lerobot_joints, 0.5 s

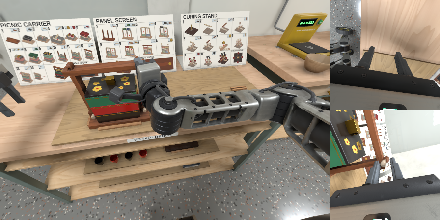R joints 67 26 -86 123 -19 -82 -6, 503 -3 239, 98 22 -1, 1 0 100, 27. L joints 88 56 -83 69 -93 94 -77, 519 410 134, 0 0 -100, 100 0 0, 52. Torso joints 372. Base. Head -10 46. Camera 119 -14 446, 68 -12 -72, -17 -98 0
{"right_j1.pos": 67.0, "right_j2.pos": 26.4, "right_j3.pos": -85.8, "right_j4.pos": 122.8, "right_j5.pos": -19.4, "right_j6.pos": -82.0, "right_j7.pos": -5.7, "right_grip.pos": 24, "left_j1.pos": 88.0, "left_j2.pos": 55.7, "left_j3.pos": -83.2, "left_j4.pos": 68.9, "left_j5.pos": -92.7, "left_j6.pos": 94.3, "left_j7.pos": -76.9, "left_grip.pos": 47, "t1.pos": 372.0, "forward.pos": 0.0, "left.pos": 0.0, "turn_left.pos": 0.0, "pan.pos": -10.0, "tilt.pos": 46.0}

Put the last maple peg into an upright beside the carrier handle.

{"right_j1.pos": 65.7, "right_j2.pos": 25.8, "right_j3.pos": -86.5, "right_j4.pos": 127.2, "right_j5.pos": -21.0, "right_j6.pos": -86.7, "right_j7.pos": -7.1, "right_grip.pos": 24, "left_j1.pos": 88.0, "left_j2.pos": 55.7, "left_j3.pos": -83.2, "left_j4.pos": 68.9, "left_j5.pos": -92.7, "left_j6.pos": 94.3, "left_j7.pos": -76.9, "left_grip.pos": 47, "t1.pos": 372.0, "forward.pos": -0.1, "left.pos": 0.1, "turn_left.pos": 0.0, "pan.pos": -10.1, "tilt.pos": 46.0}
